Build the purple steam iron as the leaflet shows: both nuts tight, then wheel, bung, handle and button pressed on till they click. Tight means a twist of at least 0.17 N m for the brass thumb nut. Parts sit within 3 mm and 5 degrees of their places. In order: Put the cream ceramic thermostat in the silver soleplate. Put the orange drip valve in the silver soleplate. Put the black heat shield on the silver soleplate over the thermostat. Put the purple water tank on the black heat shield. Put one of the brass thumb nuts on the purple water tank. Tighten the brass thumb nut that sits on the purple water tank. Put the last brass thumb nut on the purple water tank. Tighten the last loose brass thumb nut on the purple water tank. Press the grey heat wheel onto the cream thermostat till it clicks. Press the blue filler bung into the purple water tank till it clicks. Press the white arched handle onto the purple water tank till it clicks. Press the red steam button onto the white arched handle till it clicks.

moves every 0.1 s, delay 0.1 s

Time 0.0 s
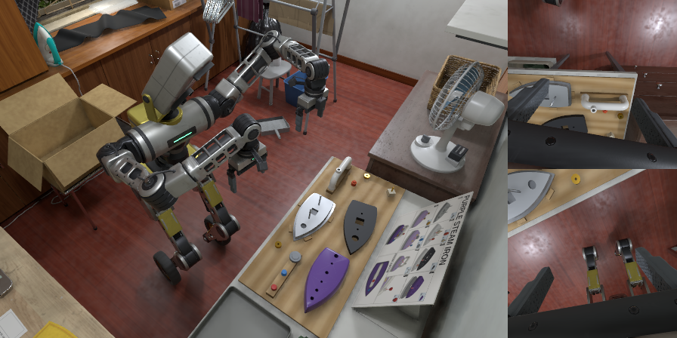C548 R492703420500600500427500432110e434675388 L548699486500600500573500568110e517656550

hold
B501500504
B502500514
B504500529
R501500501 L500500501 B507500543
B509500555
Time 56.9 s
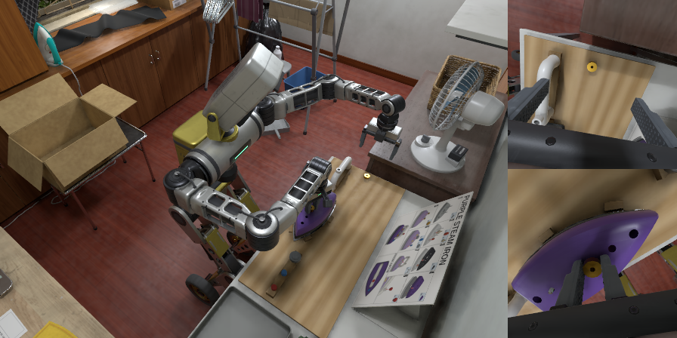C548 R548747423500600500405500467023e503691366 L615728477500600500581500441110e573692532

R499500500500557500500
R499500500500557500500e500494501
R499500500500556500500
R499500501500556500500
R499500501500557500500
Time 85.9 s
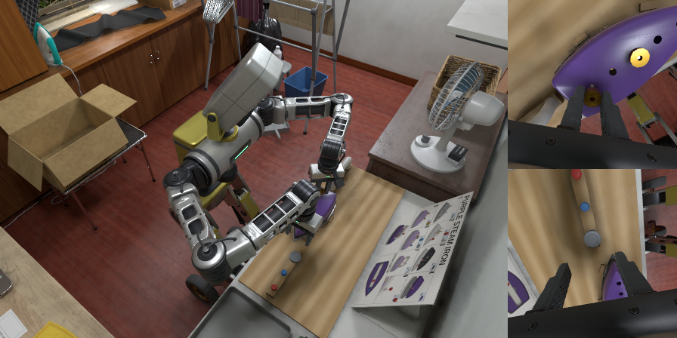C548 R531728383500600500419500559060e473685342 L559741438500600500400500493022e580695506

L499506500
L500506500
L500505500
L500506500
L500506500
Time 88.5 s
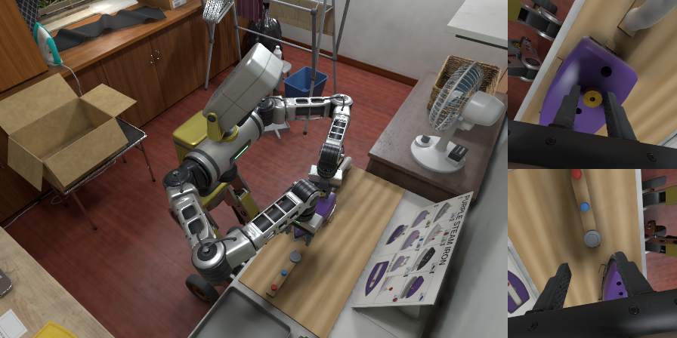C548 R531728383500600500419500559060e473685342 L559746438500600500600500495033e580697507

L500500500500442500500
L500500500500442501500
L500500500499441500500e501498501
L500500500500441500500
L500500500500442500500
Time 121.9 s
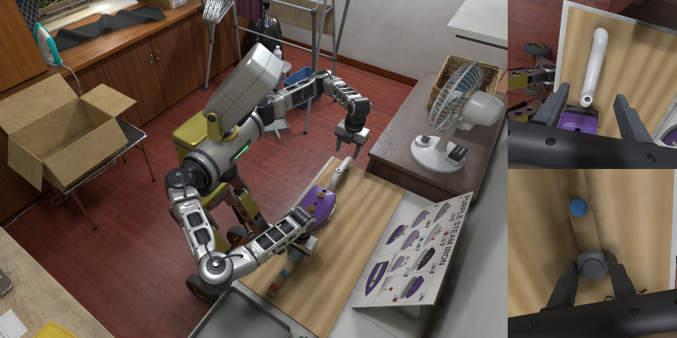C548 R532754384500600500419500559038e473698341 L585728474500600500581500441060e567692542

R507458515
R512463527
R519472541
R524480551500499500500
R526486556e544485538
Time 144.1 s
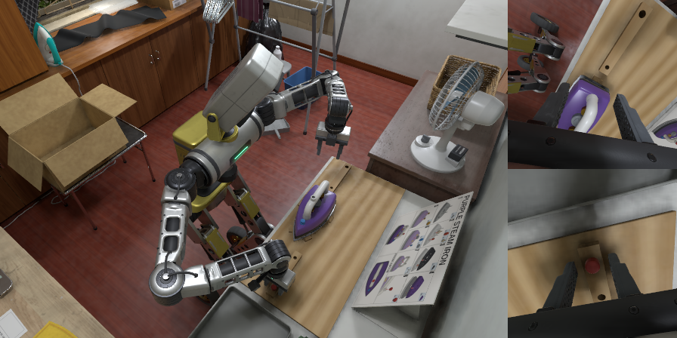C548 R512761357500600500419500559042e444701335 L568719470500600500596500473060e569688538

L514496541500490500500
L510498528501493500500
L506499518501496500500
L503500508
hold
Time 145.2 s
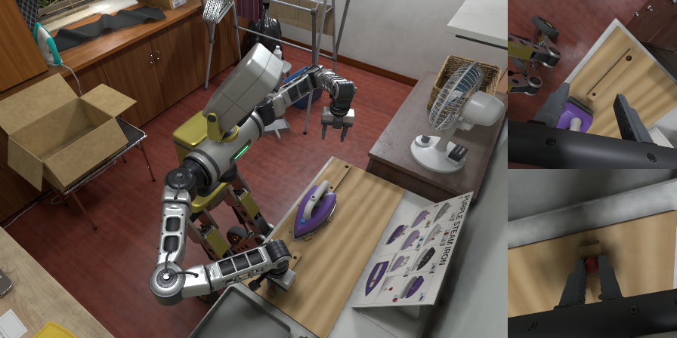C548 R513761357500600500419500559017e444701335 L572717484500600500599500484060e561691549

R500499500
R500493500
R501486502
R505479511
R512475522e519487500
R519471534
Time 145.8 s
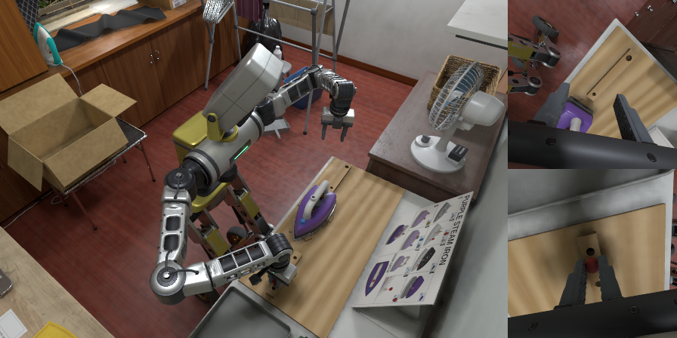C548 R515752362500600500419500559017e448698335 L572717484500600500599500484060e561691549

R524469544500499500500
R526469549
R527469550
R527470550
R527470551500499500500
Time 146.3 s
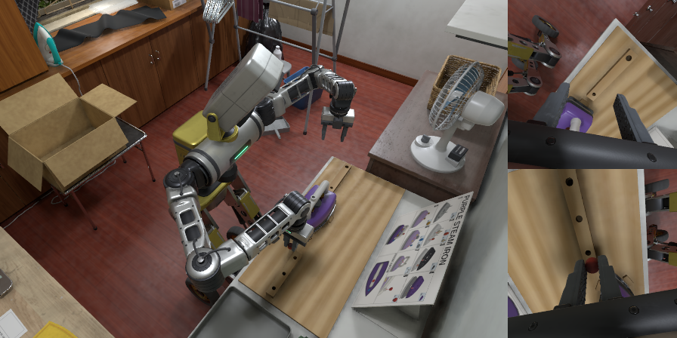C548 R529736387500600499419501558017e473690342 L572717484500600500599500484060e561691549

R528471551
R528472551e544479535
R527473549e538478537
R525476546
R521483539
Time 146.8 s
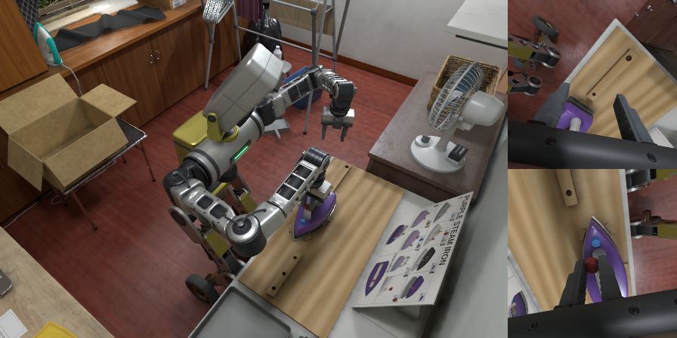C548 R543721413500600499418500558017e496679361 L572717484500600500599500484060e561691549

R516491530500499500500
R510500518
R504507508
R501507502
hold
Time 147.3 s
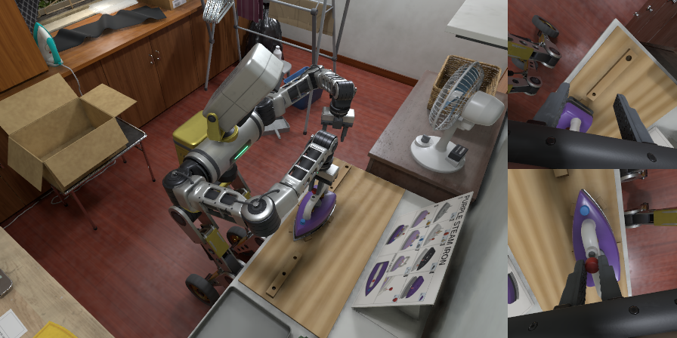C548 R548721422500600499418500557017e502678369 L572717484500600500599500484060e561691549

hold
hold
R501503499
R501505499
R501506499501500500500
R500505500
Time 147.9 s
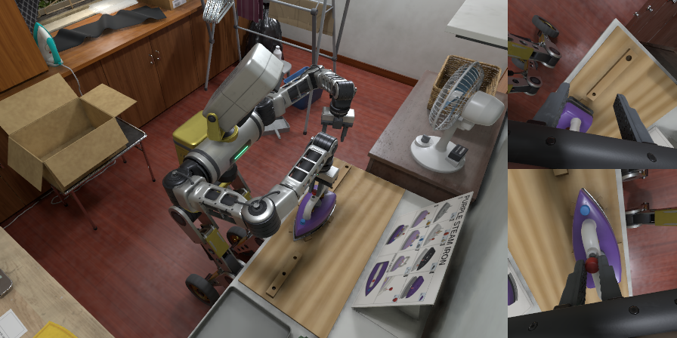C548 R548722422500600499418500557017e502679368 L572717484500600500599500484060e561691549

R500506500
R500506500
R500506500
R500506500
R500506500
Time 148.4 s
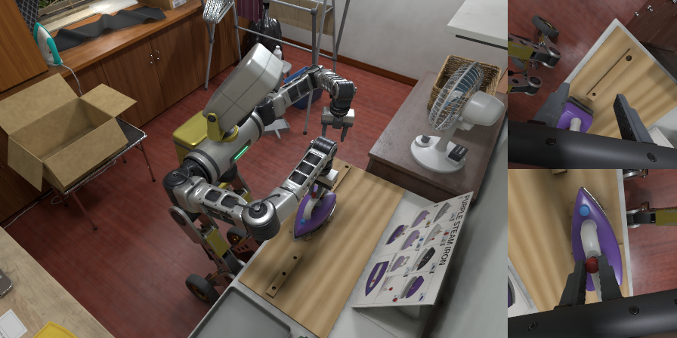C548 R548726422500600500418500557017e502681368 L572717484500600500599500484060e561691549

R500506500
R500506500
R501506500
R501508500
R501500500
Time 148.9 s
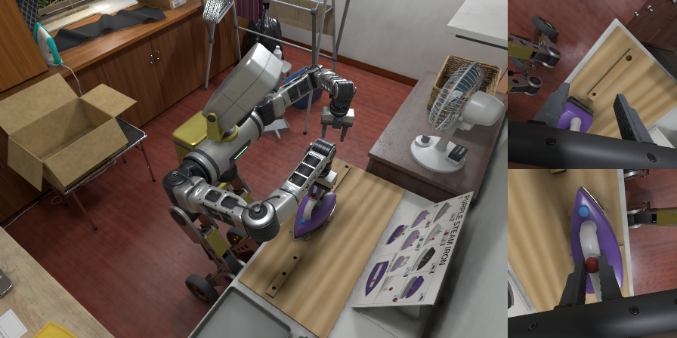C548 R548727422500600500418500557017e502682368 L572717484500600500599500484060e561691549

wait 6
R501499500
hold
hold
R501499500500500499540
R501499500500500500540
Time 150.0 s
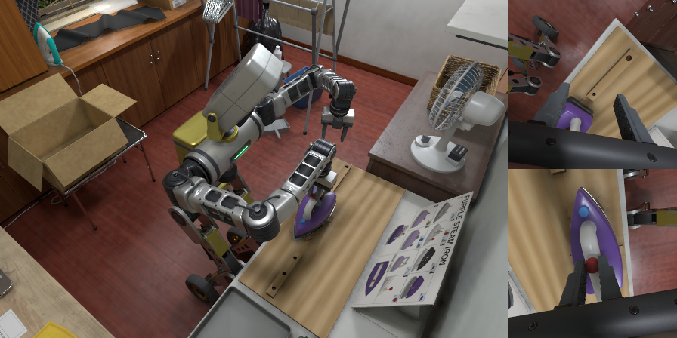C548 R548727422500600500418500557017e502682368 L572717484500600500599500484060e561691549

R501499500500500500538
hold
hold
hold
R499496500
R498490499
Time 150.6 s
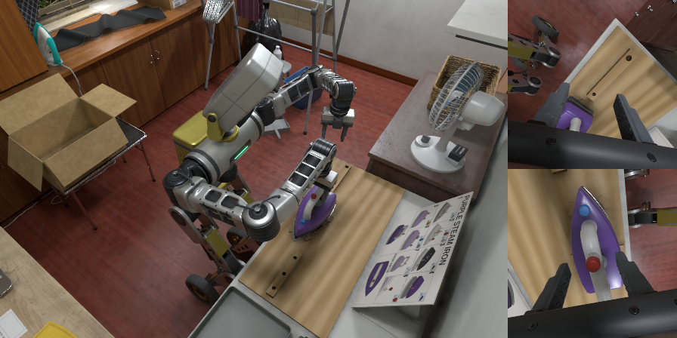C548 R548727422500600500418500557060e502681368 L572717484500600500599500484060e561691549

R492483493
R481479484500501500500
R467477473e471483472
R457478465e458480464
R452480461500501500500e452487463
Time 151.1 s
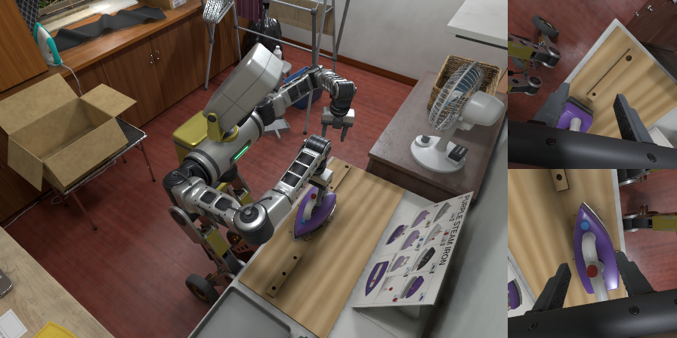C548 R535716412501600500418501558060e490674357 L572717484500600500599500484060e561691549

R451483460e448490466
R456485463500501501500e448489473
R462487469e455493480
R472491478e467498487
R482494486e479501492
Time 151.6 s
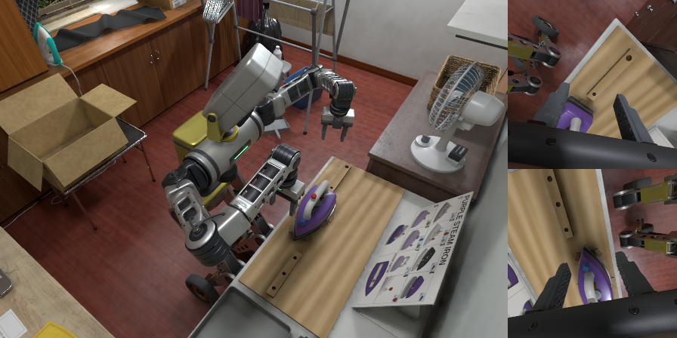C548 R515709395501600500419501559060e466671343 L572717484500600500599500484060e561691549

R490497492
hold
hold
hold
hold
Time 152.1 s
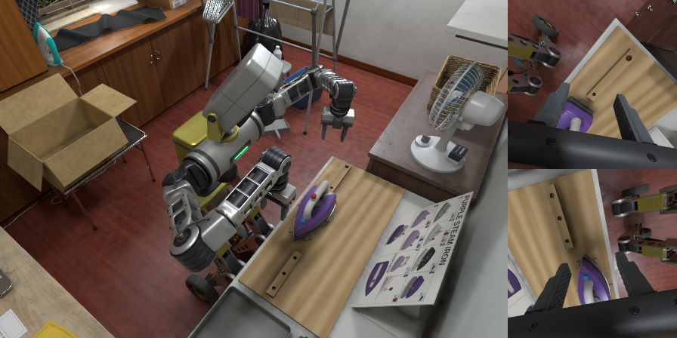C548 R511707392500600500419500559060e463671342 L572717484500600500599500484060e561691549

hold
hold
hold
hold
hold
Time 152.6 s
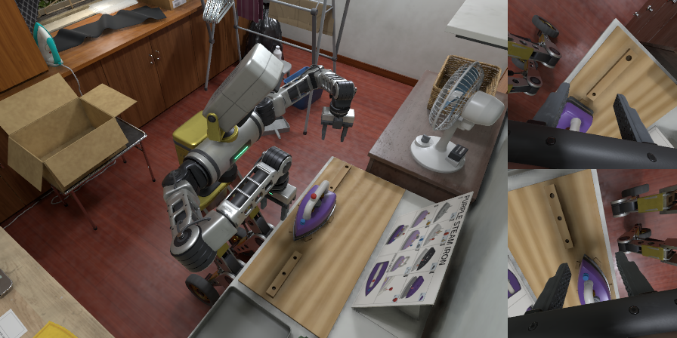C548 R512707392500600500419500559060e463671342 L572717484500600500599500484060e561691549

hold
hold
hold
hold
hold
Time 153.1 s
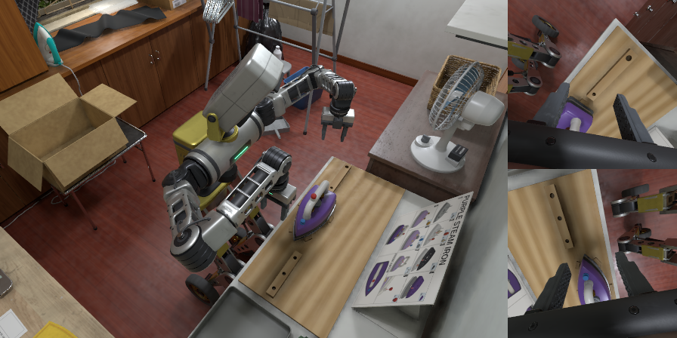C548 R512707392500600500419500559060e463671342 L572717484500600500599500484060e561691549

done
